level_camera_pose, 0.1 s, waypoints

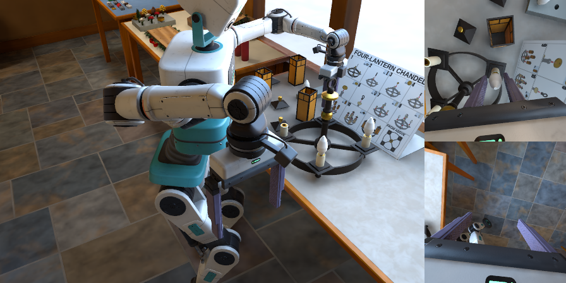R 40 557 519, 0 100 0, -85 0 -53, 128. L 422 782 1314, 0 100 0, 68 0 73, 46. Base. Camera 1701, -3 59 81, 100 5 0
R510639380500600500415500447128 L606695578500600500568500573046 B500500500

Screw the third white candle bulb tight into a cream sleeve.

R510639380500600499416500446128 L606695578500600500500500600046
